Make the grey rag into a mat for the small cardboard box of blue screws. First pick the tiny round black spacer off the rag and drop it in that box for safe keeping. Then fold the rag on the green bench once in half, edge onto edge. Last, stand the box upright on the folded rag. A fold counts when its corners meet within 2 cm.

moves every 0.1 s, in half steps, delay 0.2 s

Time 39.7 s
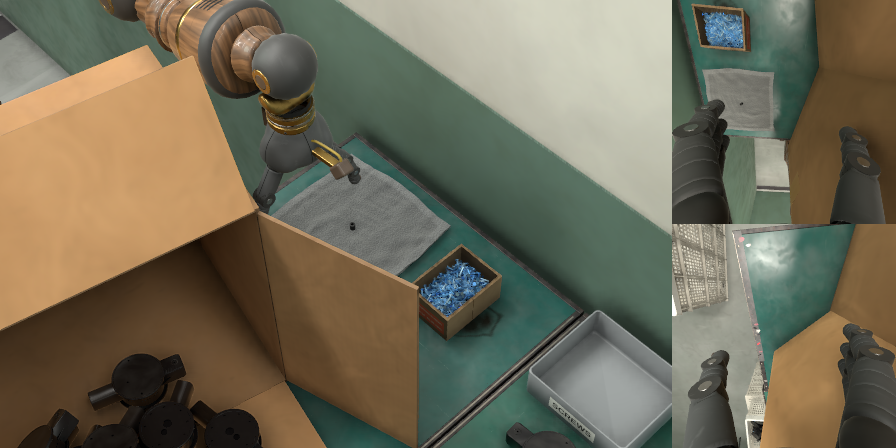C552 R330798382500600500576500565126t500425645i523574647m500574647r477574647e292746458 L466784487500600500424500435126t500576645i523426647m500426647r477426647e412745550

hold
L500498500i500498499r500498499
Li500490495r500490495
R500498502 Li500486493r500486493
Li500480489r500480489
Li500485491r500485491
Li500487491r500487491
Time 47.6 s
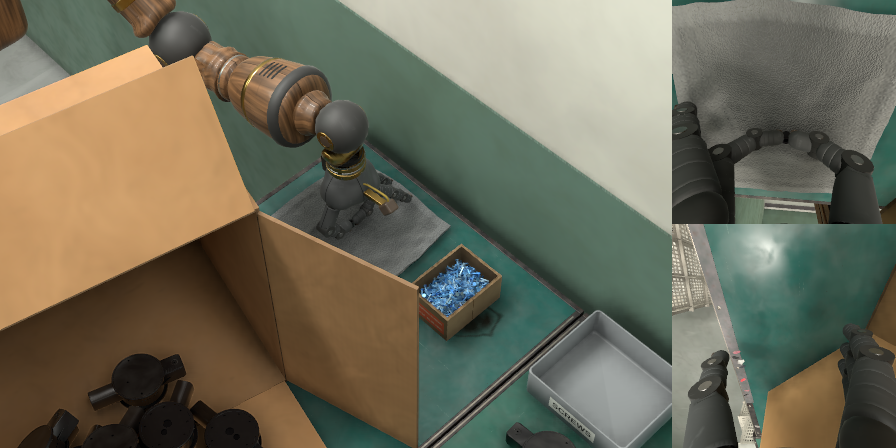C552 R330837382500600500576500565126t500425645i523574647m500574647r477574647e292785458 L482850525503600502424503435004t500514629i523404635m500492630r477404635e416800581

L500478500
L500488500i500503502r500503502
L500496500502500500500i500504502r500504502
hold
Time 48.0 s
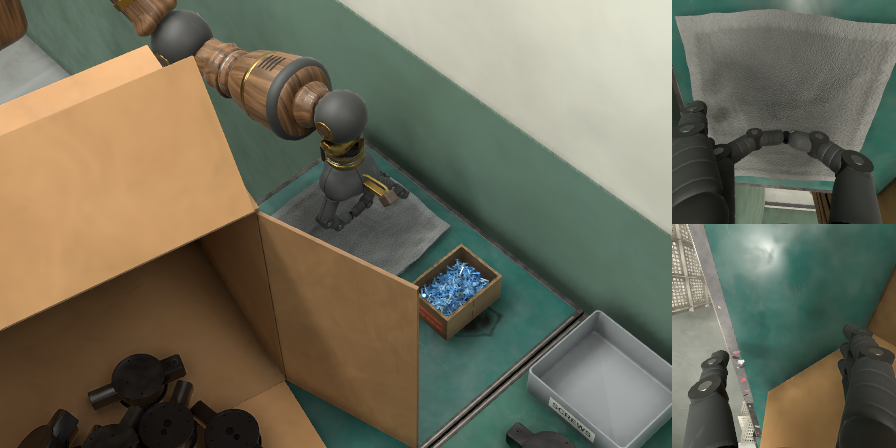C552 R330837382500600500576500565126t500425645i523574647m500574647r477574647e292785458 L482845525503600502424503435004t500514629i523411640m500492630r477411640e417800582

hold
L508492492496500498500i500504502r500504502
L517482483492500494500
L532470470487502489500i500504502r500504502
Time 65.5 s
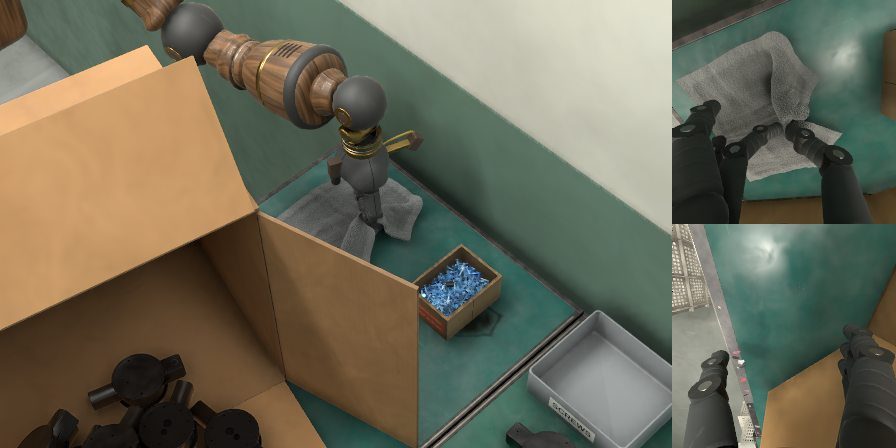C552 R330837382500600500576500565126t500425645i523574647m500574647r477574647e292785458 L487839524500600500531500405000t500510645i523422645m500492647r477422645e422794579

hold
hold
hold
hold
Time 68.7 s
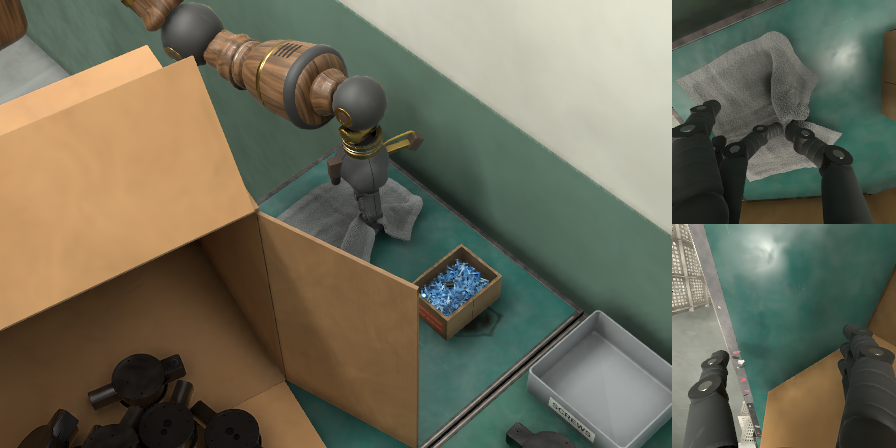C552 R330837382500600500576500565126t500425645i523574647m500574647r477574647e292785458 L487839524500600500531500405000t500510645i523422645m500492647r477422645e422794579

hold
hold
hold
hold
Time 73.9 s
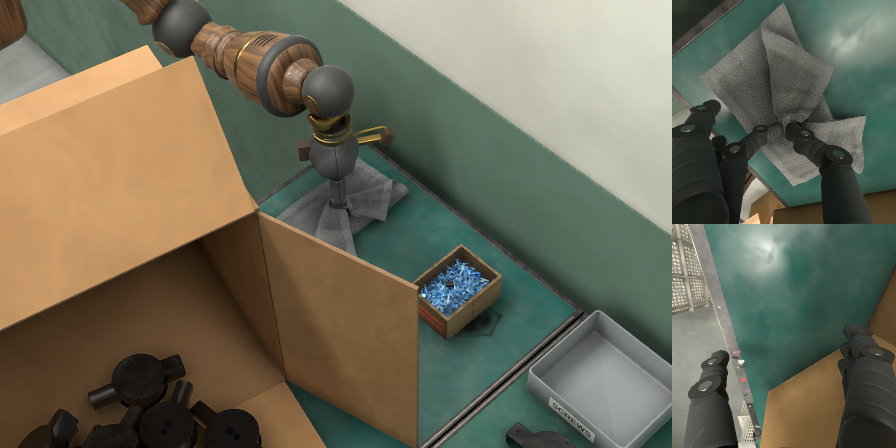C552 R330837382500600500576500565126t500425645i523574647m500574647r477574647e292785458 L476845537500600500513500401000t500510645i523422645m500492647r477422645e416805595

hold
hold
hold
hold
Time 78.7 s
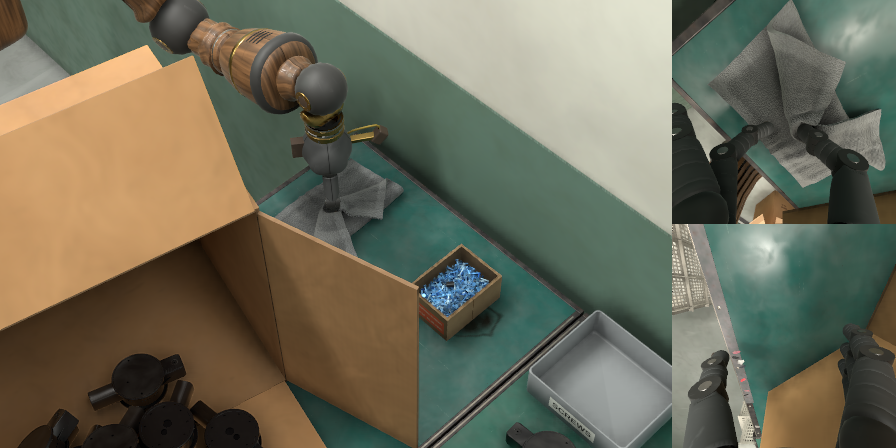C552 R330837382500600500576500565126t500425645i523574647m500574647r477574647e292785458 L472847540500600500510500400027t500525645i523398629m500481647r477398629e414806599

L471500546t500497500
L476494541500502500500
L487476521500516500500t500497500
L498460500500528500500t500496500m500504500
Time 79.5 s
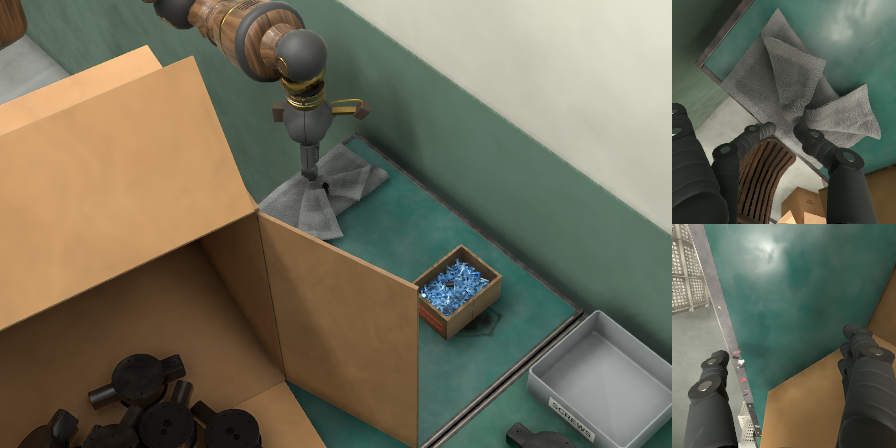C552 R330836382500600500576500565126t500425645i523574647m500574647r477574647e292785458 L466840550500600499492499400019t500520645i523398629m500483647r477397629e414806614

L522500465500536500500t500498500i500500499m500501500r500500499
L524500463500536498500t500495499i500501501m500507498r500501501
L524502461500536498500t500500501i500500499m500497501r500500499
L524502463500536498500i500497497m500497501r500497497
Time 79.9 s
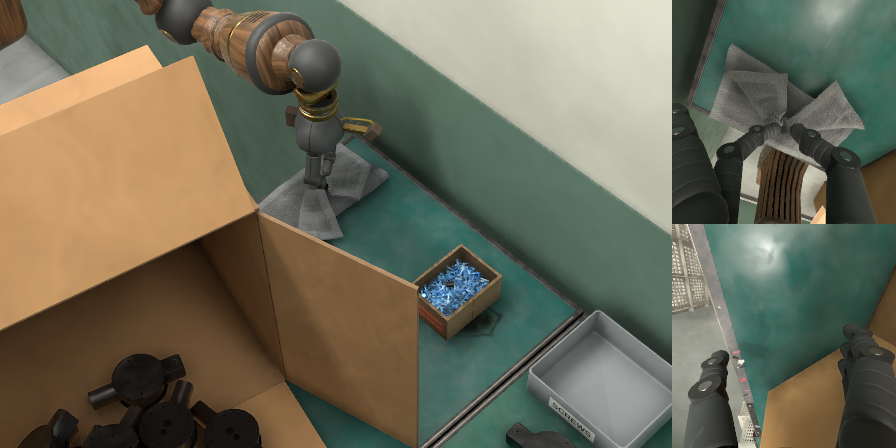C552 R330837382500600500576500565126t500425645i523574647m500574647r477574647e292785458 L471838542499600499462499407010t500516644i523399630m500488645r477399630e416805604

L524502463500536498500i500497497r500497497
L522500463500536500500
L520500469502532500500
L517500475500526498500
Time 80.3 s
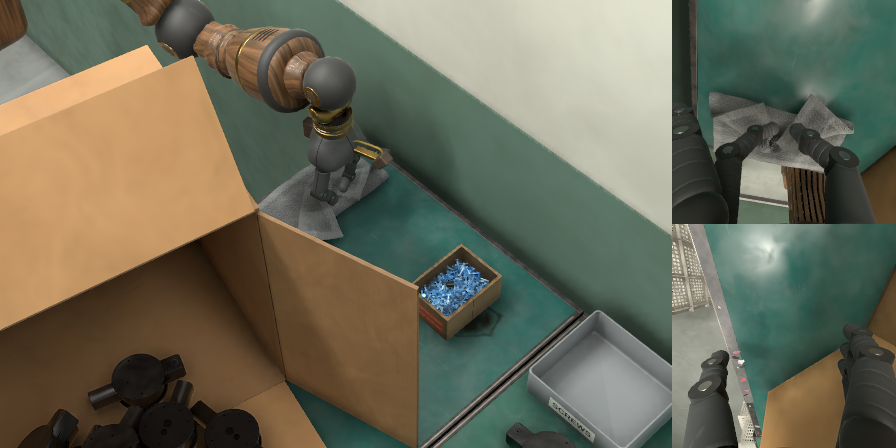C552 R330837382500600500576500565126t500425645i523574647m500574647r477574647e292785458 L476839534500600500441499420011t500516645i523400631m500487646r477400631e417803593

L509500484500514498500
hold
L500498500
hold
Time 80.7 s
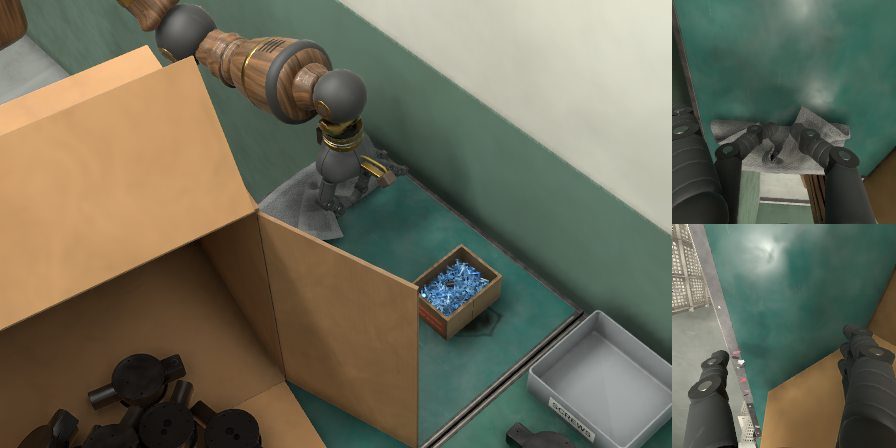C552 R330837382500600500576500565126t500425645i523574647m500574647r477574647e292785458 L480839529500600501426500432012t500516645i523400631m500486646r477400631e419800585

hold
hold
hold
hold
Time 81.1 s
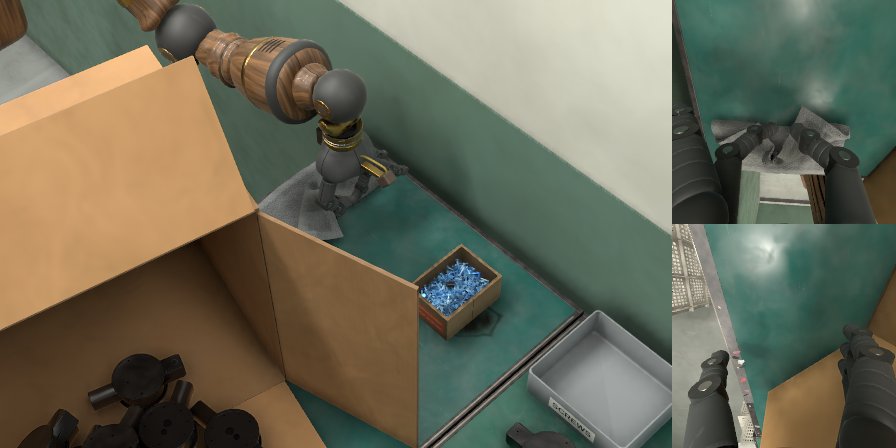C552 R330837382500600500576500565126t500425645i523574647m500574647r477574647e292785458 L480839529500600500427500432012t500516645i523400631m500486646r477400631e419800585

hold
hold
hold
hold
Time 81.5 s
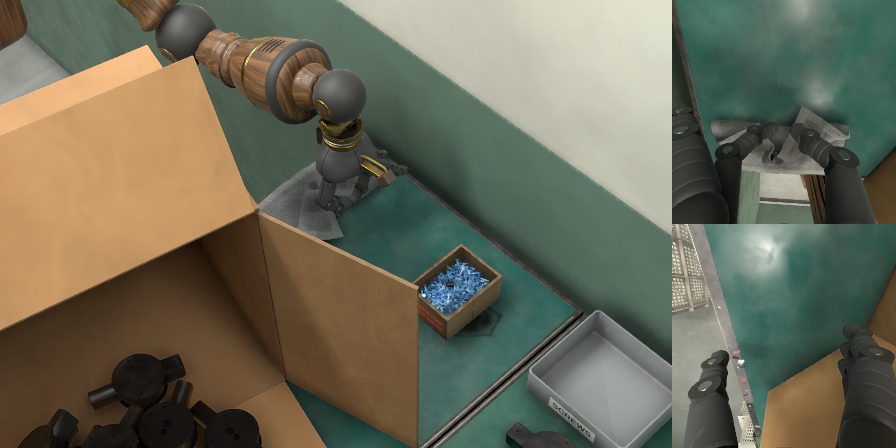C552 R330837382500600500576500565126t500425645i523574647m500574647r477574647e292785458 L480839529500600500427500432012t500516645i523400631m500486646r477400631e419800585

hold
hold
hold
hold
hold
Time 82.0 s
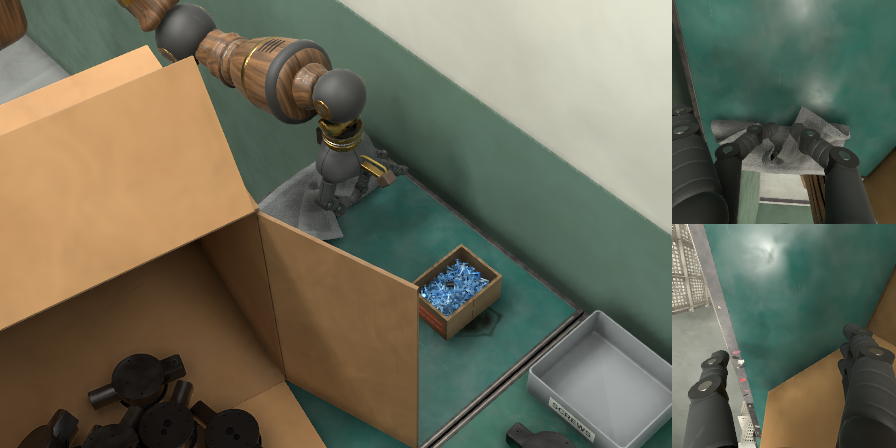C552 R330837382500600500576500565126t500425645i523574647m500574647r477574647e292785458 L480839529500600500427500432012t500516645i523400631m500486646r477400631e419800585

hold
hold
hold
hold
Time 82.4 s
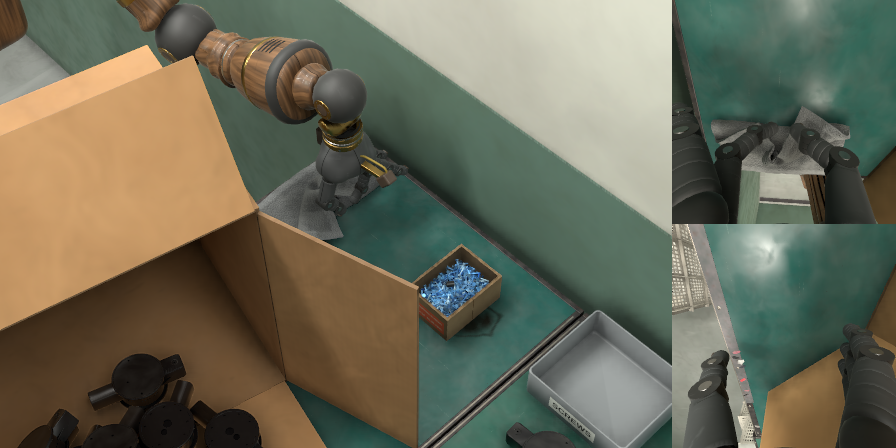C552 R330837382500600500576500565126t500425645i523574647m500574647r477574647e292785458 L480839529500600500427500432012t500516645i523400631m500486646r477400631e419800585

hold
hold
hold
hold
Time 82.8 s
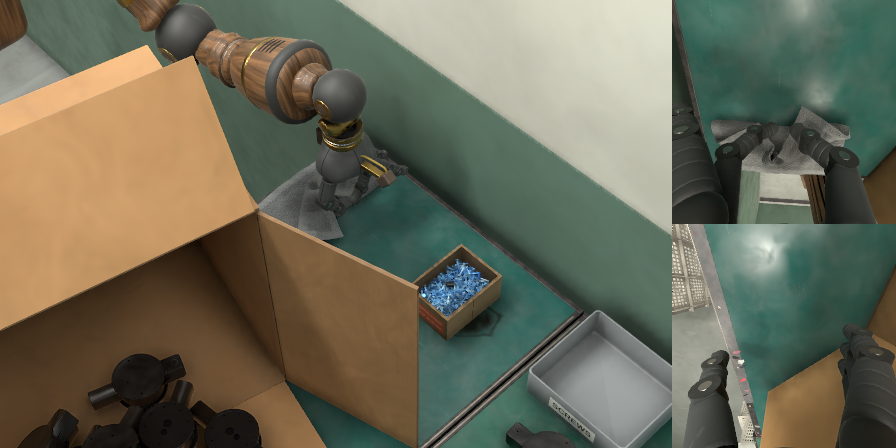C552 R330837382500600500576500565126t500425645i523574647m500574647r477574647e292785458 L480839529500600500427500432012t500516645i523400631m500486646r477400631e419800585

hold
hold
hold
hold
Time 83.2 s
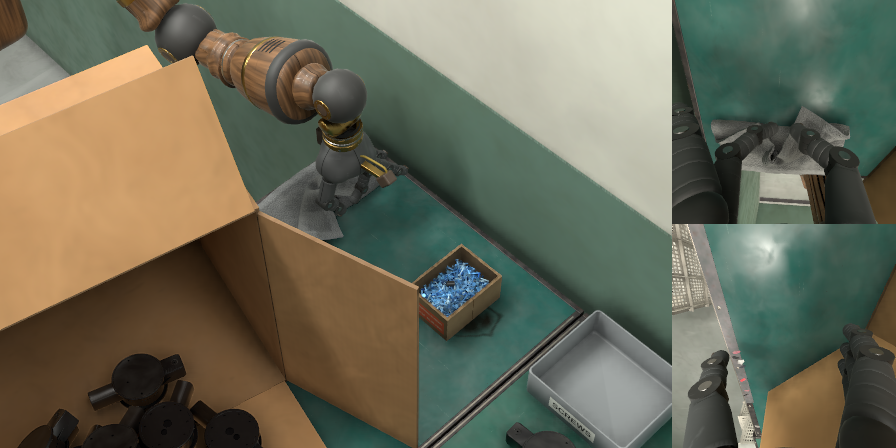C552 R330837382500600500576500565126t500425645i523574647m500574647r477574647e292785458 L480839529500600500427500432012t500516645i523400631m500486646r477400631e419800585

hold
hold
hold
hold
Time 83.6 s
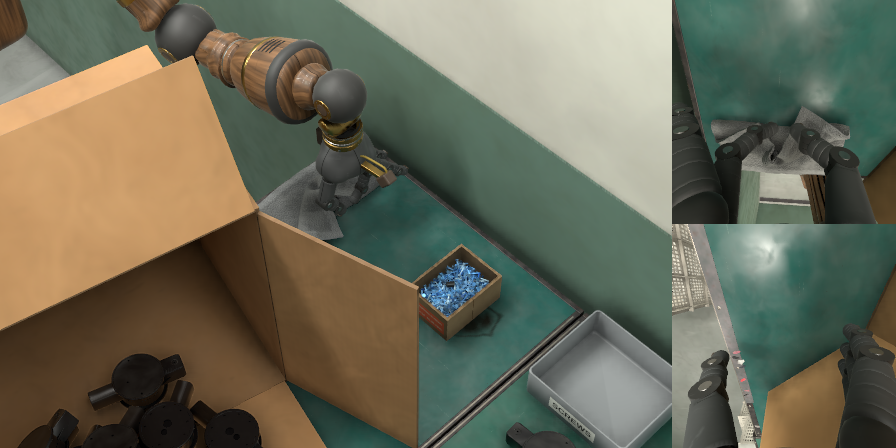C552 R330837382500600500576500565126t500425645i523574647m500574647r477574647e292785458 L480839529500600500427500432012t500516645i523400631m500486646r477400631e419800585

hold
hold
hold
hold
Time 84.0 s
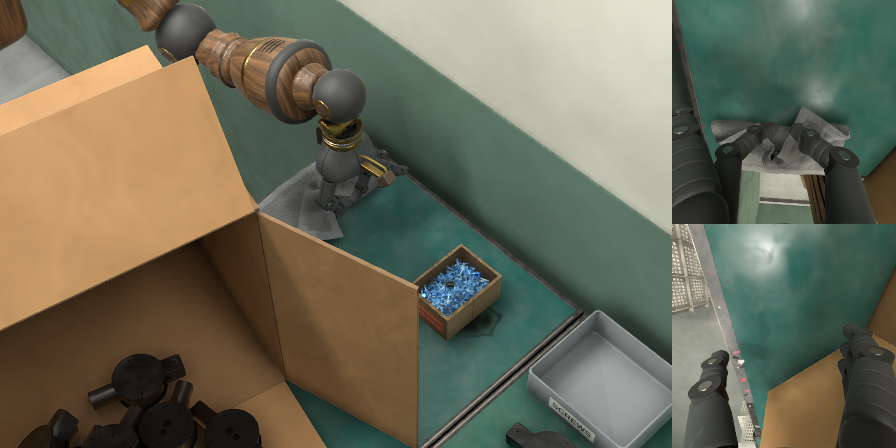C552 R330837382500600500576500565126t500425645i523574647m500574647r477574647e292785458 L480839529500600500427500432012t500516645i523400631m500486646r477400631e419800585

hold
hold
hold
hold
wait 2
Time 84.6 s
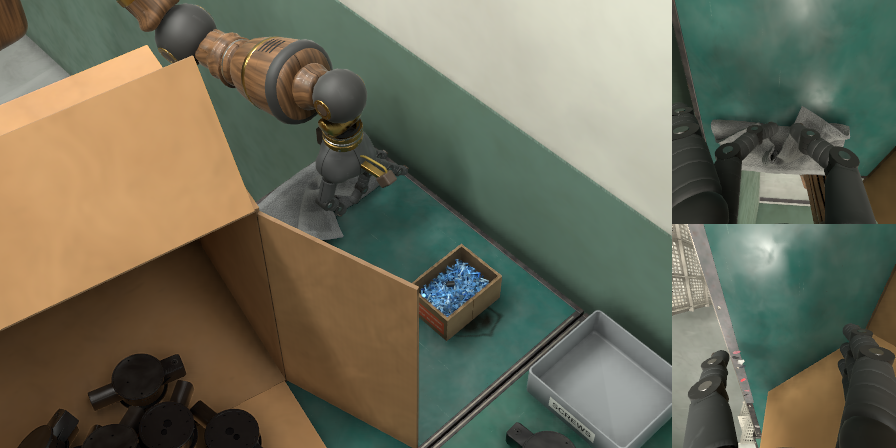C552 R330837382500600500576500565126t500425645i523574647m500574647r477574647e292785458 L480839529500600500427500432012t500516645i523400631m500486646r477400631e419800585

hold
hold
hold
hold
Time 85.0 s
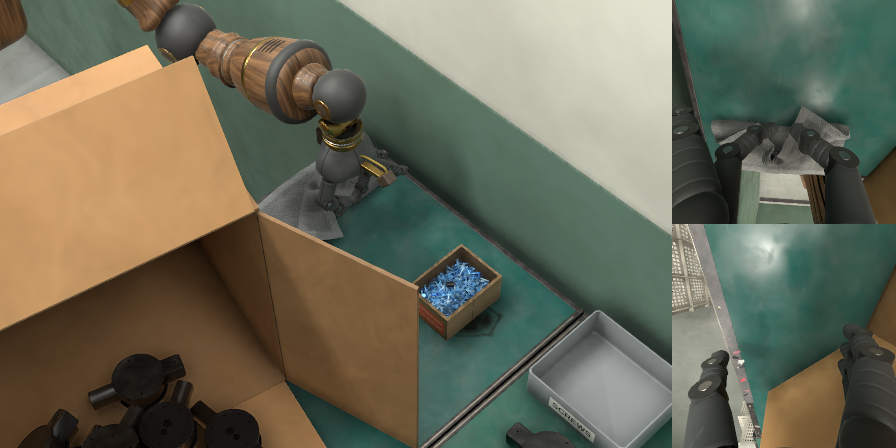C552 R330837382500600500576500565126t500425645i523574647m500574647r477574647e292785458 L480839529500600500427500432012t500516645i523400631m500486646r477400631e419800585

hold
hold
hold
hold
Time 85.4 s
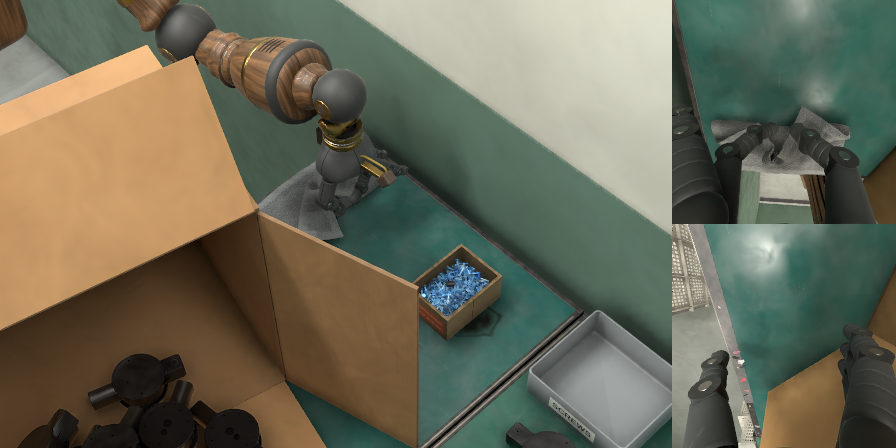C552 R330837382500600500576500565126t500425645i523574647m500574647r477574647e292785458 L480839529500600500427500432012t500516645i523400631m500486646r477400631e419800585

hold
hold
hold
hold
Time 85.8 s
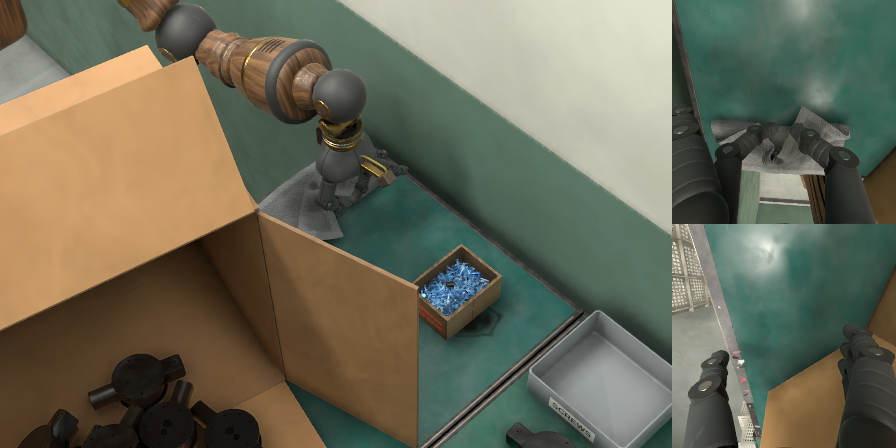C552 R330837382500600500576500565126t500425645i523574647m500574647r477574647e292785458 L480839529500600500427500432012t500516645i523400631m500486646r477400631e419800585

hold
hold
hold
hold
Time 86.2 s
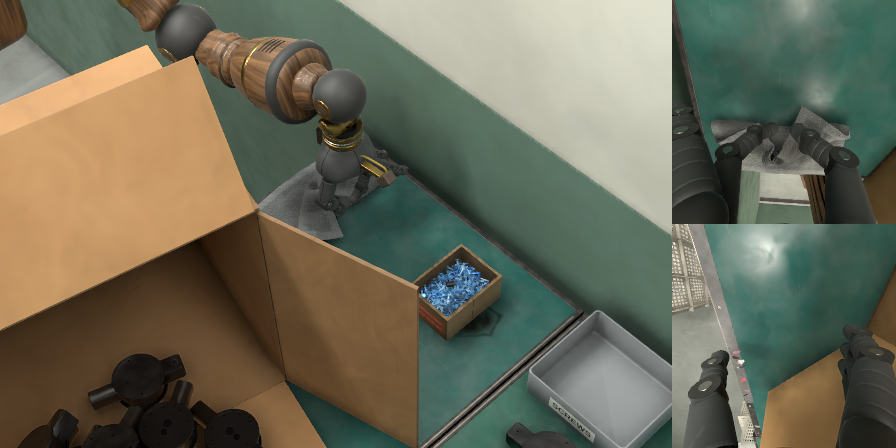C552 R330837382500600500576500565126t500425645i523574647m500574647r477574647e292785458 L480839529500600500427500432012t500516645i523400631m500486646r477400631e419800585

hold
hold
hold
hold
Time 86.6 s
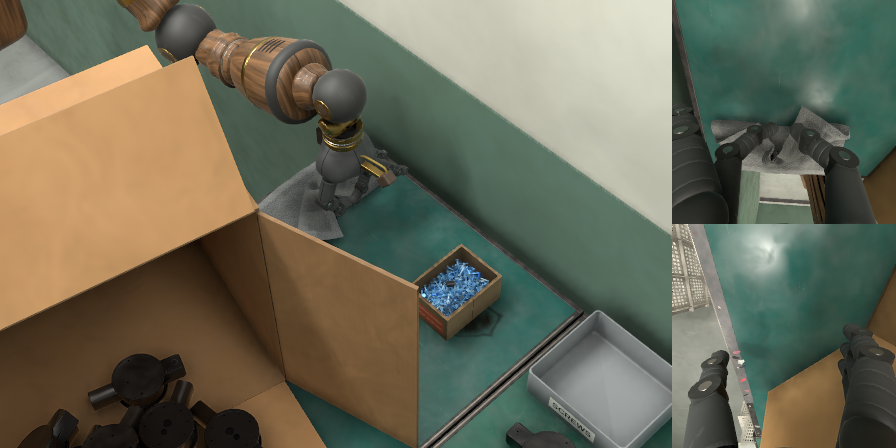C552 R330837382500600500576500565126t500425645i523574647m500574647r477574647e292785458 L480839529500600500427500432012t500516645i523400631m500486646r477400631e419800585

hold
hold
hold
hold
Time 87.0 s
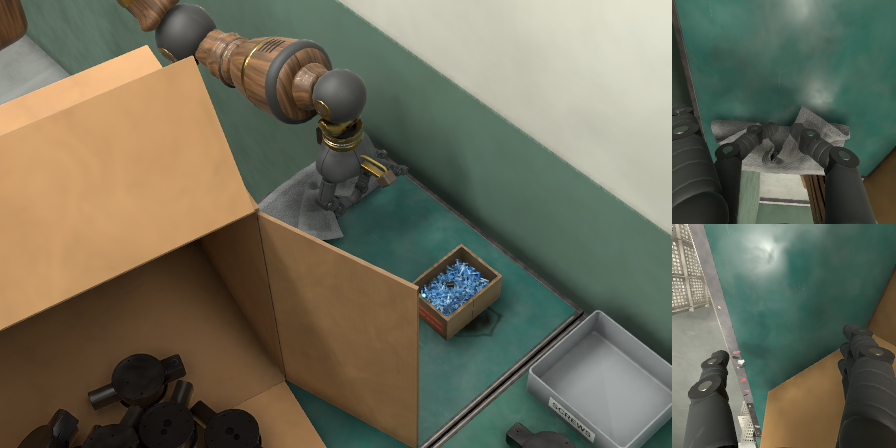C552 R330837382500600500576500565126t500425645i523574647m500574647r477574647e292785458 L480839529500600500427500432012t500516645i523400631m500486646r477400631e419800585

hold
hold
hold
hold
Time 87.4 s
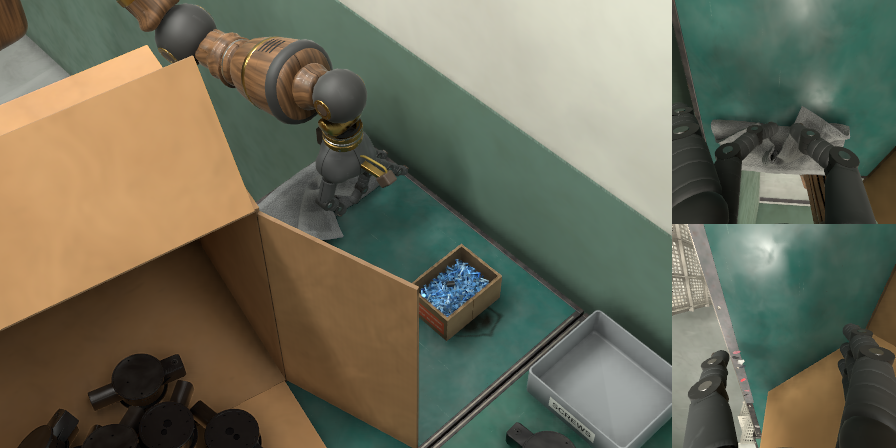C552 R330837382500600500576500565126t500425645i523574647m500574647r477574647e292785458 L480839529500600500427500432012t500516645i523400631m500486646r477400631e419800585

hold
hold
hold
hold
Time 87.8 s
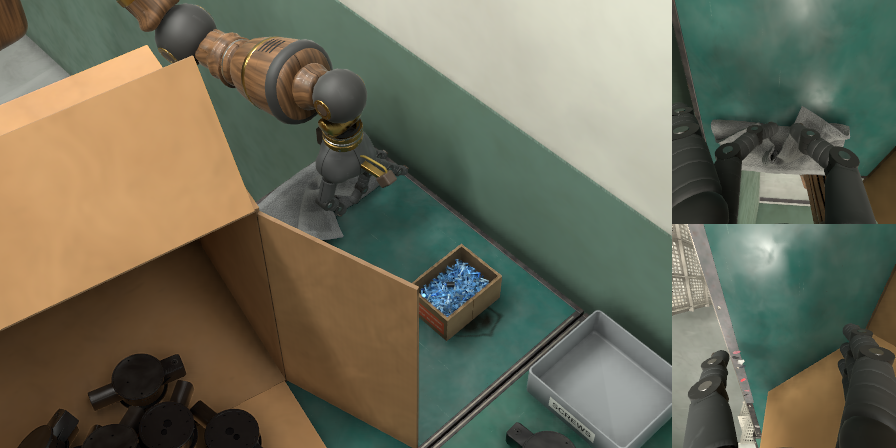C552 R330837382500600500576500565126t500425645i523574647m500574647r477574647e292785458 L480839529500600500427500432012t500516645i523400631m500486646r477400631e419800585

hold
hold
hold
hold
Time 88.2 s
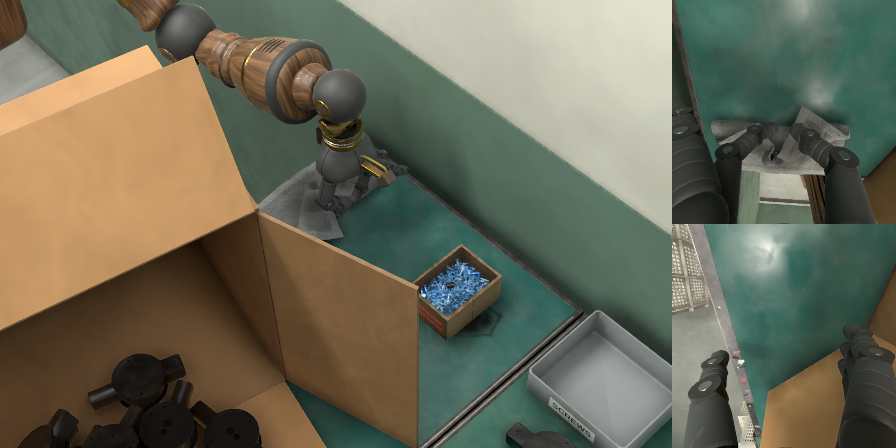C552 R330837382500600500576500565126t500425645i523574647m500574647r477574647e292785458 L480839529500600500427500432012t500516645i523400631m500486646r477400631e419800585

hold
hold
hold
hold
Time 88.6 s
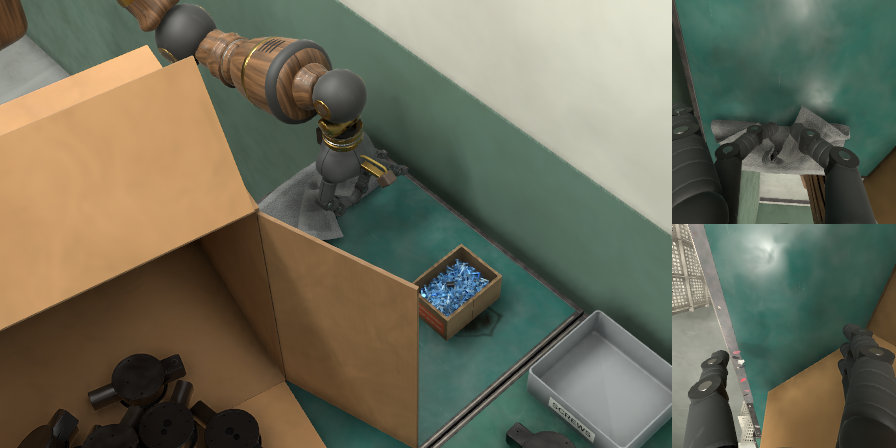C552 R330837382500600500576500565126t500425645i523574647m500574647r477574647e292785458 L480839529500600500427500432012t500516645i523400631m500486646r477400631e419800585

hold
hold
L498500504t500499500i500498498m500501500r500498498
L493504514t500497499m500504499
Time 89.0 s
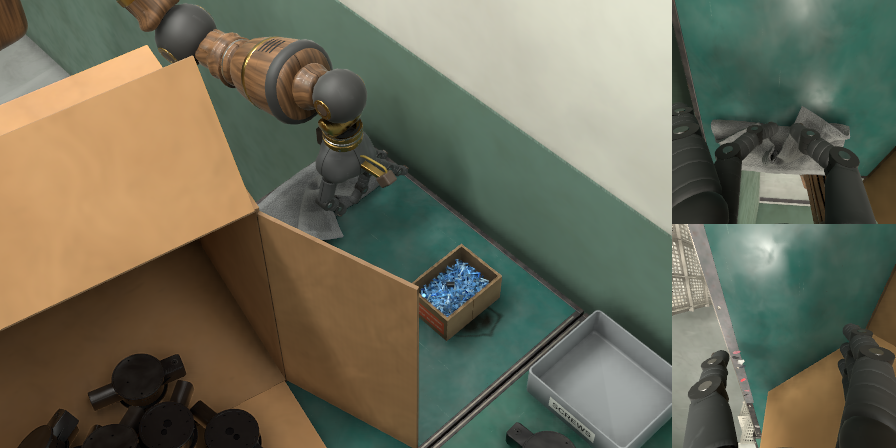C552 R330837382500600500576500565126t500425645i523574647m500574647r477574647e292785458 L480839529500600500427500432012t500516645i523400631m500486646r477400631e419800585

L489510523t500489496i500500499m500516494r500500499
L486516529t500497499i500497497m500504499r500497497
L486520531t500490496i500499499m500514494r500499499
L489524521t500502502i500495496m500495503r500495496
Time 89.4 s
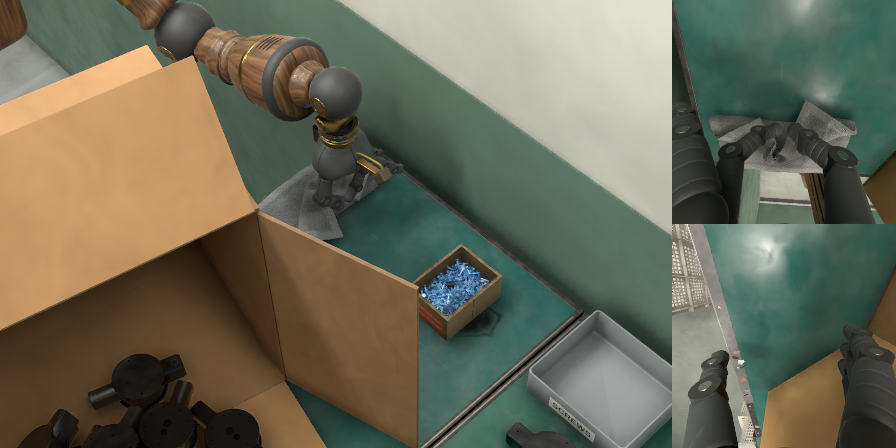C552 R330837382500600500576500565126t500425645i523574647m500574647r477574647e292785458 L478841532500600500426500432000t500511643i523402633m500494644r477402633e418802588

L493526510t500497499i500497497m500505498r500497497
L498524504t500502502i500496496m500494503r500496496
L500522500t500502501i500496496r500496496
L509512490i500496496m500495502r500496496
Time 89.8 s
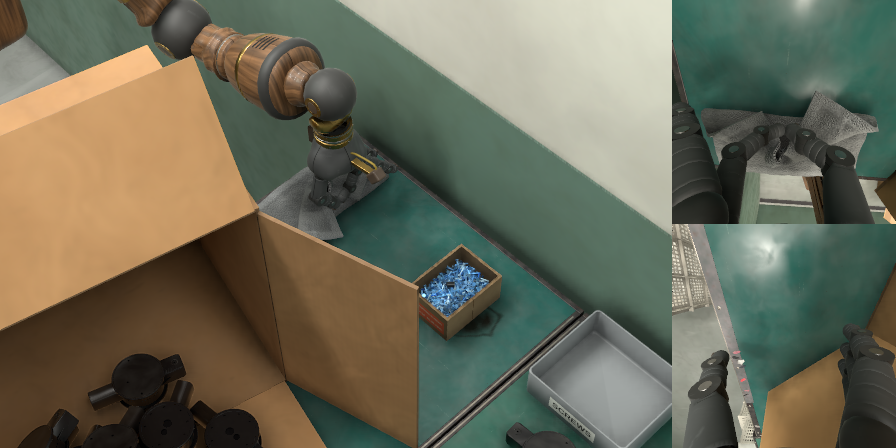C552 R330837382500600500576500565126t500425645i523574647m500574647r477574647e292785458 L476846536500600500427500432000t500510644i523401632m500495644r477401632e416804594

L515502481i500496496r500496496
L519500475
L522502473t500502501
L522500473m500498501
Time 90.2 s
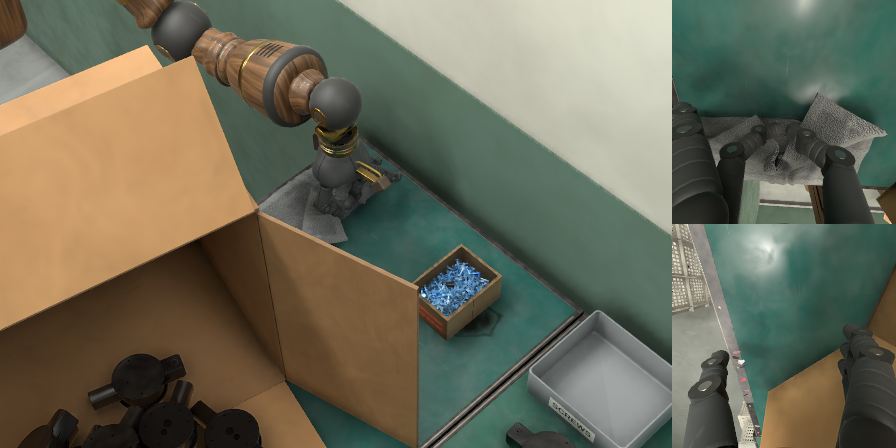C552 R330836382500600500576500565126t500425645i523574647m500574647r477574647e292785458 L478848534500600500427500432003t500511644i523402633m500490646r477402633e416803591

L520500473i500494494r500494494
L522500473t500502501
L521500475
L519500477t500502501i500496496r500496496
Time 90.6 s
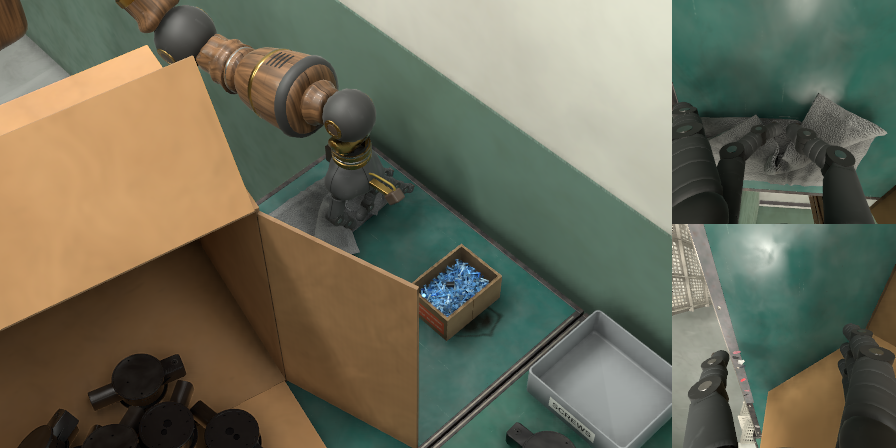C552 R330837382500600500576500565126t500425645i523574647m500574647r477574647e292785458 L483848527500600501427500432004t500512645i523402633m500490646r477402633e419799584

L517500481t500502501
L509502488
L502502496t500502501m500498501
L500500500
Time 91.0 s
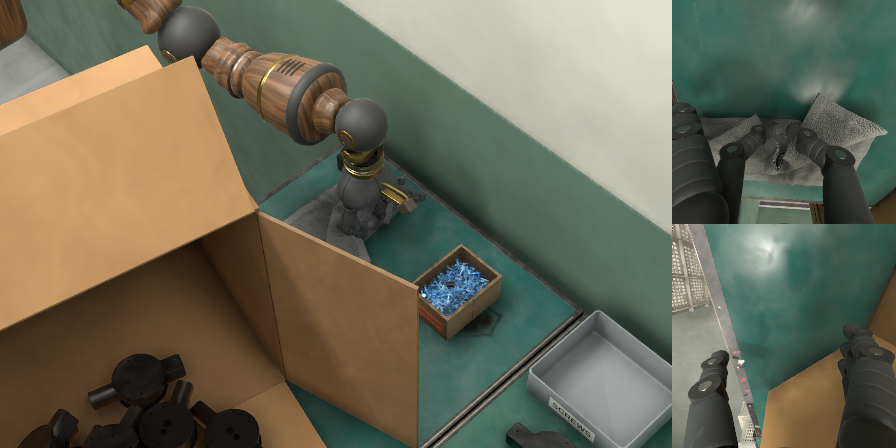C552 R330837382500600500576500565126t500425645i523574647m500574647r477574647e292785458 L487848523500600500427500432004t500512645i523401633m500490647r477401633e421795577

Li500496496r500496496
hold
hold
hold
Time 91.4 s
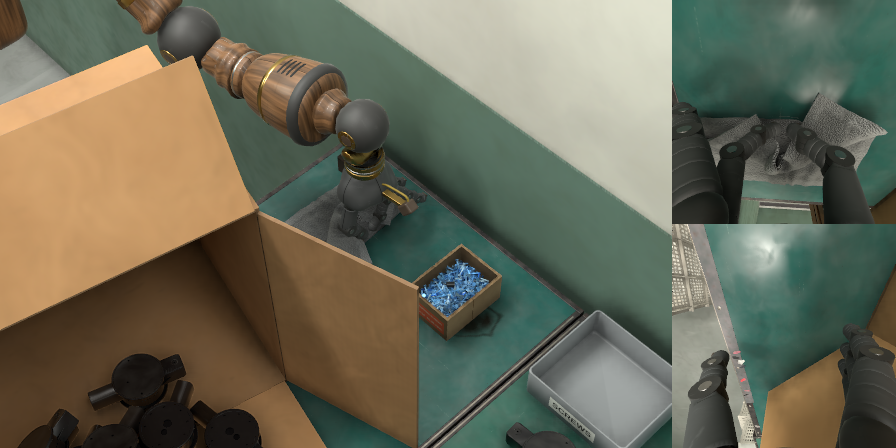C552 R330837382500600500576500565126t500425645i523574647m500574647r477574647e292785458 L487848522500600500427500432005t500512645i523402633m500489647r477402633e421794577

Li500496496r500496496
Lm500498500
hold
Lt500502501
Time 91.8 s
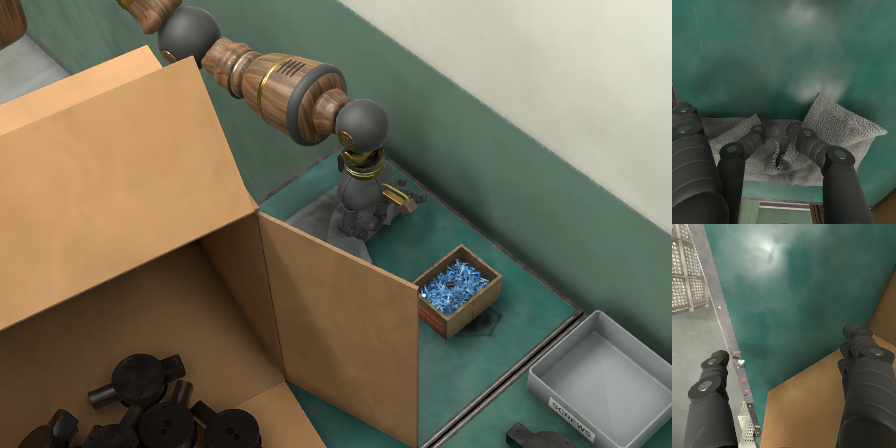C552 R330837382500600500576500565126t500425645i523574647m500574647r477574647e292785458 L487848522500600500427500432005t500512645i523402633m500489647r477402633e421794577

Li500494494r500496496
hold
Li500496496
Li500496496m500499501
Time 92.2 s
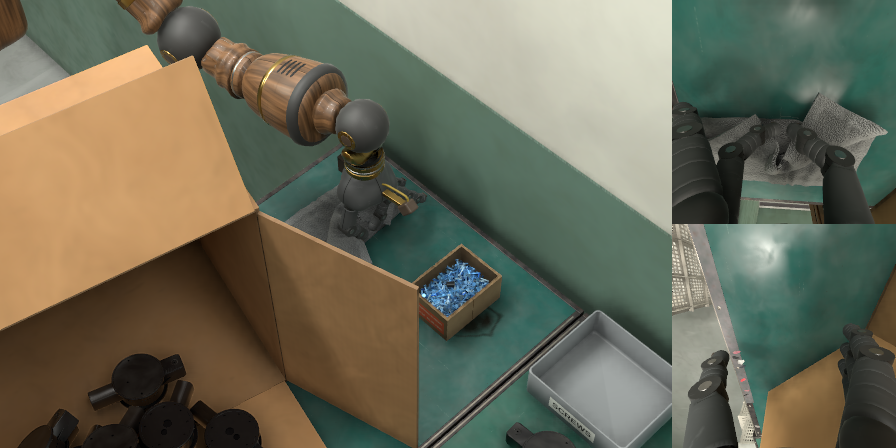C552 R330837382500600500576500565126t500425645i523574647m500574647r477574647e292785458 L487848522500600500427500432006t500512645i523402633m500489646r477402633e421794577

Lr500496496
Li500496496m500500501
hold
hold
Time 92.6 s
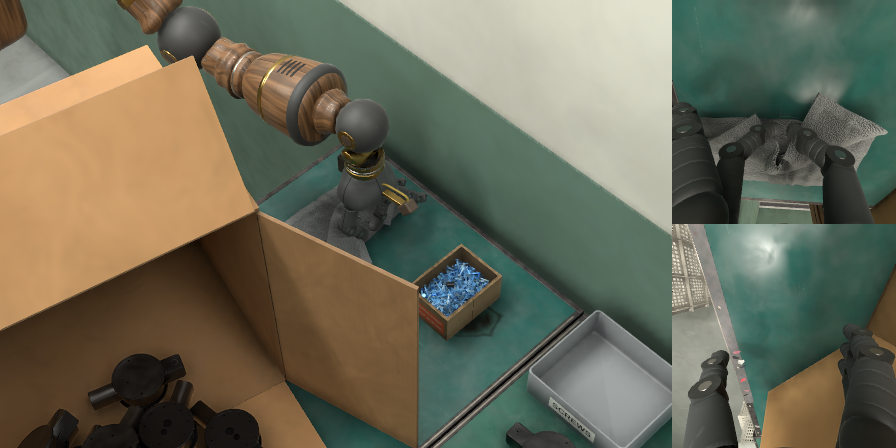C552 R330837382500600500576500565126t500425645i523574647m500574647r477574647e292785458 L487848522500600500427500432005t500512645i523402633m500489647r477402633e421794577

Lm500499500
Lt500502500i500496496r500496496
hold
hold
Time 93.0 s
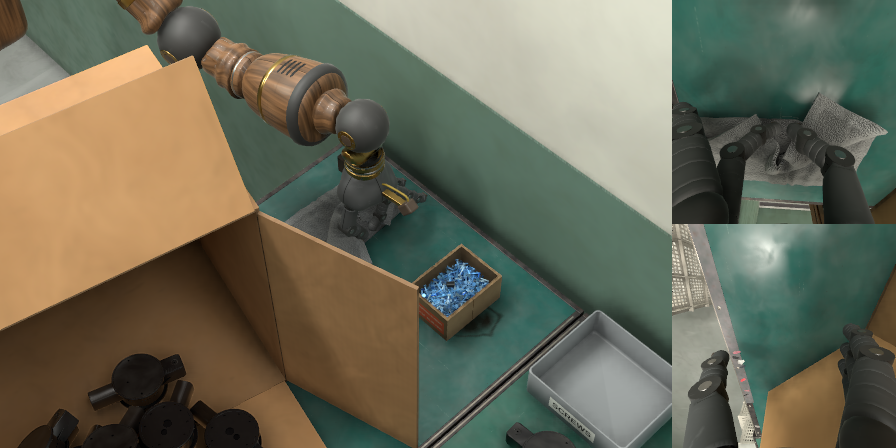C552 R330837382500600500576500565126t500425645i523574647m500574647r477574647e292785458 L487848522500600500427500432005t500512645i523402633m500489647r477403634e421794577

hold
Li500496496
Lr500496497
hold
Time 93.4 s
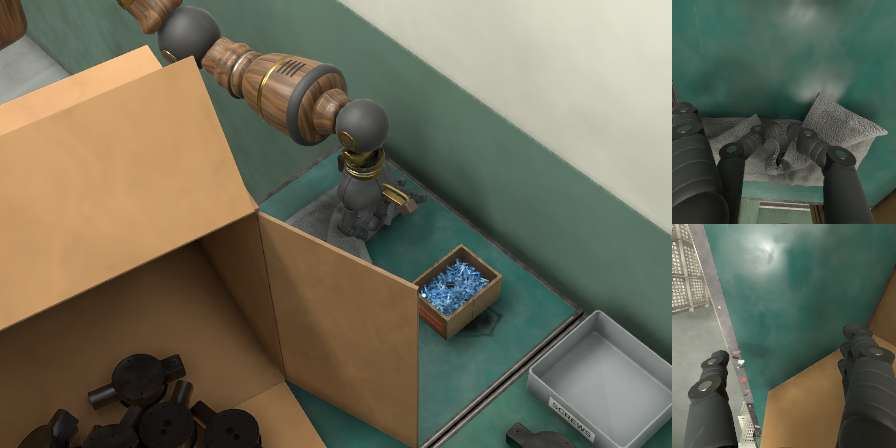C552 R330837382500600500576500565126t500425645i523574647m500574647r477574647e292785458 L487848522500600500427500432005t500513645i523402633m500489647r477403634e421794577

hold
L500498500i500496496m500500499r500496496
L500496500t500505501m500496500
L498496500500500498500t500506501m500495500r500496497
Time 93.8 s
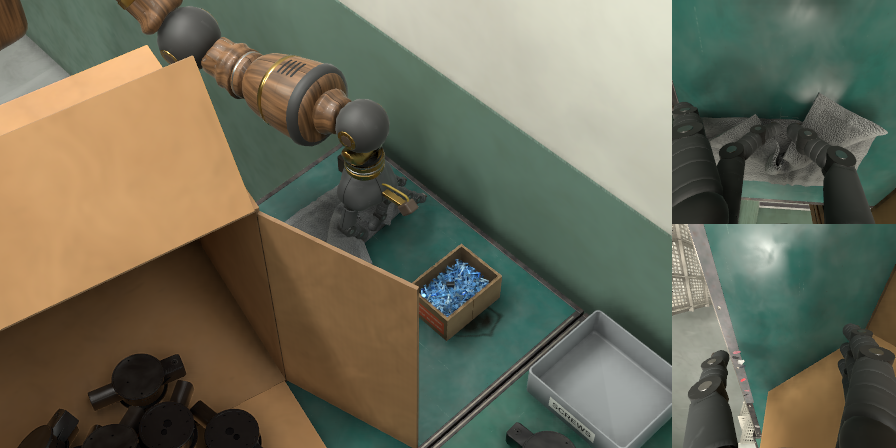C552 R330837382500600500576500565126t500425645i523574647m500574647r477574647e292785458 L487848522500600500427500432005t500513645i523402634m500489647r477400632e421794577

Lt500507501
L496500502t500509500m500495500
L496500502t500508500i500496496r500499499
L496500502t500510500m500494500
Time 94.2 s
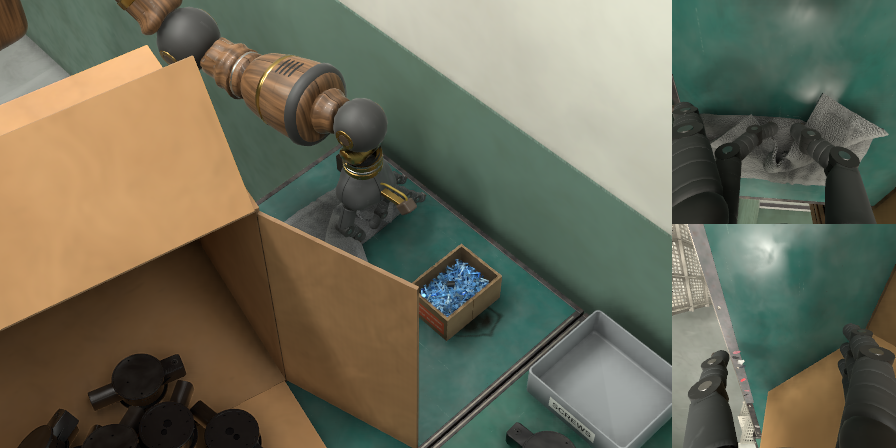C552 R330837382500600500576500565126t500425645i523574647m500574647r477574647e292785458 L487848522501600500427501432014t500517645i523403634m500485646r477398630e421795577

L496500502t500508500
L496500502t500511499m500493500
L496500502i500496497
Lt500511499m500492500
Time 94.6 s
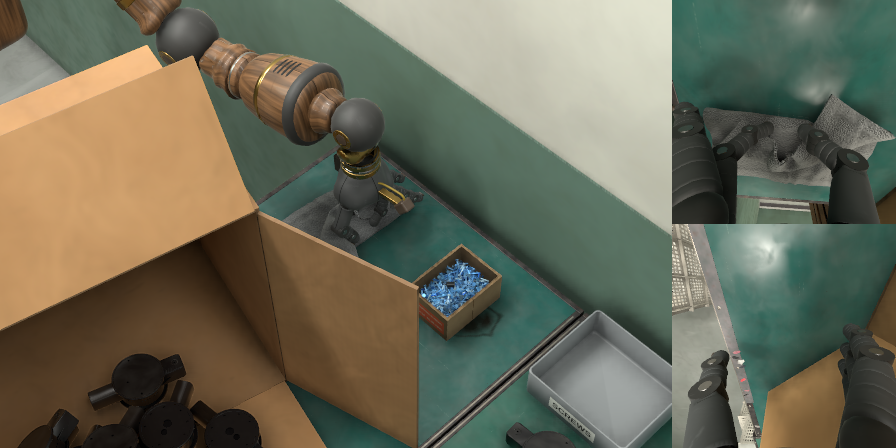C552 R330837382500600500576500565126t500425645i523574647m500574647r477574647e292785458 L486848523501600501427501432028t500526645i523403634m500480646r477397629e420796578

L496498502t500509499m500493500
L496498502t500510499i500496496m500492500
L496500502t500510500m500493500
L496500504t500509500i500496497m500493500
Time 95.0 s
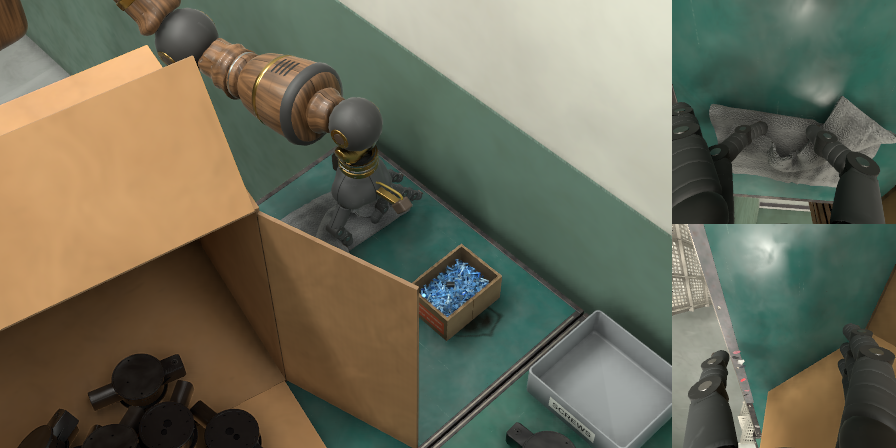C552 R330837382500600500576500565126t500425645i523574647m500574647r477574647e292785458 L485848523501600500427501432044t500535644i523401632m500473646r477398629e420796578

L496500504t500509500i500498498m500492500
L496500502t500505500i500496496m500493500
L496500502t500501501i500498498m500493500
L496498502m500493500
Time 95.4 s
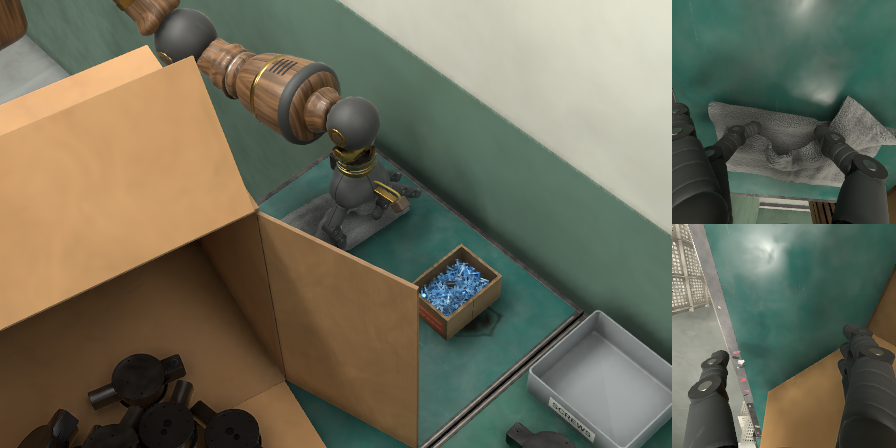C552 R330837382500600500576500565126t500425645i523574647m500574647r477574647e292785458 L485848523501600501427501432061t500545644i523399631m500466646r477398629e419797579

L496498502t500500501m500493500
L496500504t500503501m500493501
L494500506t500503500m500496500
L492498508t500507500m500494500
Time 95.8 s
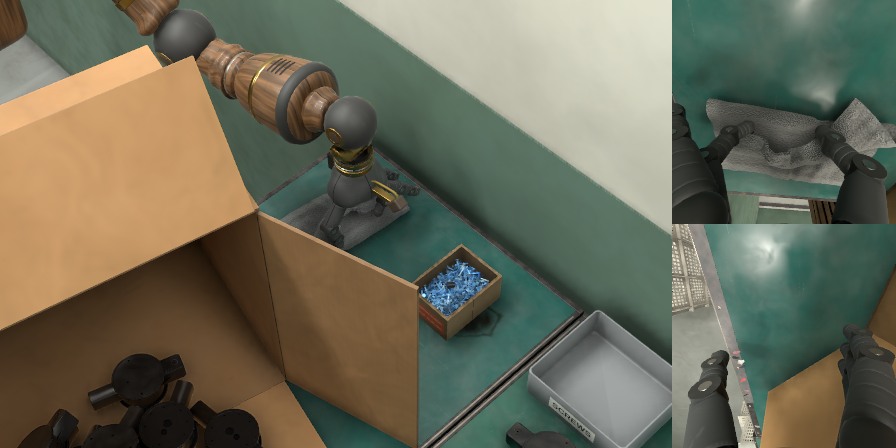C552 R330837382500600500576500565126t500425645i523574647m500574647r477574647e292785458 L484848524501600501427501432070t500546645i523397629m500458646r477398629e419798580

L492500508t500507500
Lt500505500m500496500
Lt500503500
hold
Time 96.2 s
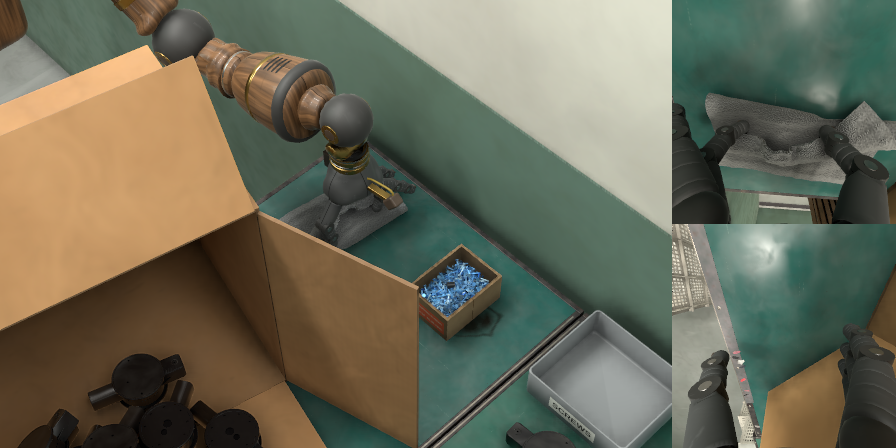C552 R330837382500600500576500565126t500425645i523574647m500574647r477574647e292785458 L482848525501600501427501432081t500551645i523397629m500452647r477398629e418799581

hold
hold
hold
hold
